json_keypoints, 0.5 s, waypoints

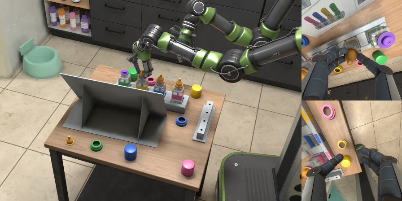R 523 -159 161, 0 0 -100, -43 -90 0, 39, tips 0 -28 145, 12 28 147, -12 27 147. L 704 -31 143, -5 3 -100, 74 -67 -6, 22, tips 0 20 145, 12 -18 147, -12 -20 147. Base. Camera 578 1404 1299, 4 -74 -68, -99 -10 4
{"right": {"points": [523.6, -159.4, 281.2, 535.8, -132.9, 161.1, 510.6, -186.0, 161.2], "thumb": [0.0, -28.3, 145.1], "index": [11.5, 27.7, 146.5], "middle": [-11.5, 27.4, 146.5]}, "left": {"points": [710.3, -35.2, 262.3, 719.8, -45.0, 141.3, 689.0, -17.1, 143.8], "thumb": [0.0, 19.5, 144.5], "index": [11.5, -18.0, 146.8], "middle": [-11.5, -20.4, 146.9]}, "base": [0.0, 0.0, 0.000]}

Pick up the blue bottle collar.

{"right": {"points": [523.6, -159.4, 281.2, 535.8, -132.8, 161.1, 510.6, -186.1, 161.2], "index": [11.5, 27.8, 146.8], "middle": [-11.5, 27.3, 146.5]}, "left": {"points": [704.7, -31.4, 324.6, 733.0, -61.3, 204.2, 673.8, -0.5, 205.0], "thumb": [0.0, 41.6, 145.1], "index": [11.5, -41.0, 146.2], "middle": [-11.5, -40.4, 146.4]}, "base": [0.0, -0.1, 0.000]}
